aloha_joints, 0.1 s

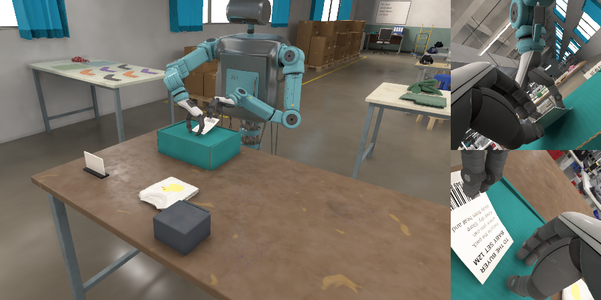R joints 80 7 -72 53 93 -64 -52, 579 28 918, 6 0 -100, 3 100 0, 26, tips 16 26 124, 21 67 125, 4 68 126. L joints 21 15 -61 124 -54 -73 61, 462 32 952, 74 -2 -68, -68 2 -74, 18, tips 15 -29 124, 21 -61 125, 5 -62 125. Torso joints 299. Base. Camera 1549 791 1395, -77 -48 -42, -54 84 3
[0.359, 0.265, -1.061, 2.166, -0.943, -1.274, 1.064, 0.19, 0.015, -0.029, 0.124, 0.021, -0.061, 0.125, 0.005, -0.062, 0.125, 1.400, 0.116, -1.255, 0.919, 1.624, -1.124, -0.913, 0.27, 0.016, 0.026, 0.124, 0.021, 0.067, 0.125, 0.004, 0.068, 0.126, 0.299, 0.000, 0.000, 0.000]

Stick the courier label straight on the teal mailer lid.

[0.348, 0.267, -1.064, 2.195, -0.941, -1.291, 1.044, 0.22, 0.015, -0.026, 0.124, 0.021, -0.062, 0.125, 0.004, -0.062, 0.125, 1.399, 0.114, -1.258, 0.914, 1.621, -1.124, -0.916, 0.28, 0.016, 0.026, 0.125, 0.021, 0.068, 0.126, 0.004, 0.068, 0.126, 0.299, 0.000, 0.000, 0.000]
